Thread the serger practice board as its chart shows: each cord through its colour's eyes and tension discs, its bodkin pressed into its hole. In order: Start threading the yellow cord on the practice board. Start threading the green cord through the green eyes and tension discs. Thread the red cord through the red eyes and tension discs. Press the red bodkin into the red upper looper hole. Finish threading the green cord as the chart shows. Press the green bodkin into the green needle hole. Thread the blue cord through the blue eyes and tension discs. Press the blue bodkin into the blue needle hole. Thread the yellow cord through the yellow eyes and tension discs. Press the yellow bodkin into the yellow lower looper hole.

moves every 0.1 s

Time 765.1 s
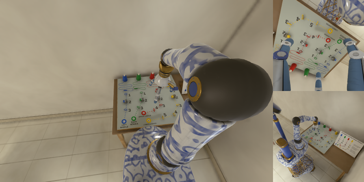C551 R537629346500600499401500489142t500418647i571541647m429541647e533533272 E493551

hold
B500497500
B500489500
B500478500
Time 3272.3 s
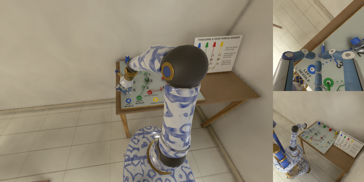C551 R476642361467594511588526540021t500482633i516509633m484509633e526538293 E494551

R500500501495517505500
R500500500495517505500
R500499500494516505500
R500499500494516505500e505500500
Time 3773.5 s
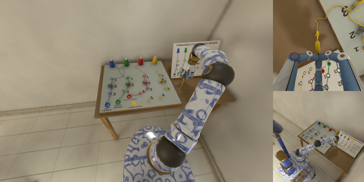C551 R599644397504600508444496583000t500493633i507504633m494504632e575566316 E494551

R491488497501502500500
R490488498501502500500
R490488498501502499500
R490488497501502499500
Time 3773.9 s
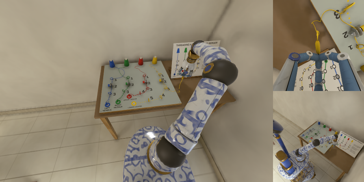C551 R595638396506599510447495585000t500493633i507504633m494504632e572561313 E494551

R490488497501502500500
R490488497501502500500
R490489497501502499500
R489489497501502499500
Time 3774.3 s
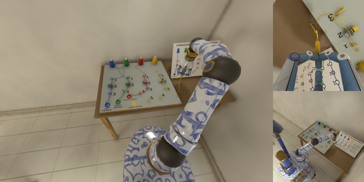C551 R590634395507599511449494586000t500493633i507504633m494504632e569556310 E494551

R489489497501502500500
R489490497501502500500
R488490497501502499500
R488490497501502499500
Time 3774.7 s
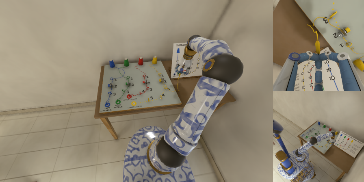C551 R585629393509599513452493587000t500493633i507504633m494504632e565552307 E494551

R488490496501502500500
R488491496501502500500
R488492496501502499500
R487492496501502499500
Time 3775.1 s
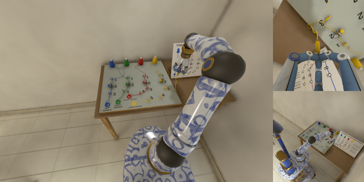C551 R580625392510598515455492589000t500493633i507504633m494504632e561549304 E494551

R487493496501503500500
R487493496501503500500
R487494495500503500500
R486494495499503500500
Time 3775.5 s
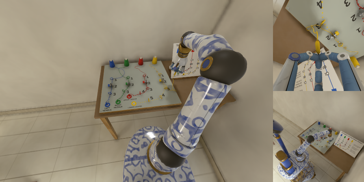C551 R574623390511598515459491591000t500493633i507504633m494504632e557546302 E494551

R486495496499503500500
R487495496500502500500
R488496495500502500500
R489497496500502500500i496498497
